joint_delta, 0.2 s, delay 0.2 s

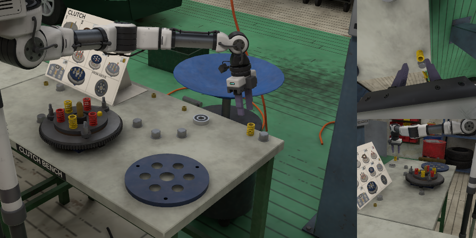R joints -22 78 85 57 -86 -78 -141, 905 -133 94, 5 -22 -97, 96 29 -1, 44. Torso joints 667. Base. Camera -91 -1151 820, 51 71 -48, 82 -57 1

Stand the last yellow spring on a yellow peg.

R551483497420510539493500 B500500500
